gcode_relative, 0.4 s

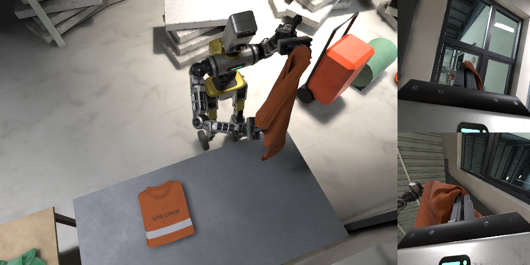R 588 -101 1391, 46 9 88, 86 -30 -41, 4. L 546 8 1770, 85 -18 50, -21 -98 0, 3. Base. Camera 1018 -526 2430, -44 13 -89, 35 94 -4

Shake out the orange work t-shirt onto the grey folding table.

T1 G91 G1 X3.2 Y-32.9 Z16.6 A0.9 B8.5 C2.4 S0.0
T2 G91 G1 X5.2 Y14.5 Z-17.3 A0.9 B3.3 C0.2 S0.0
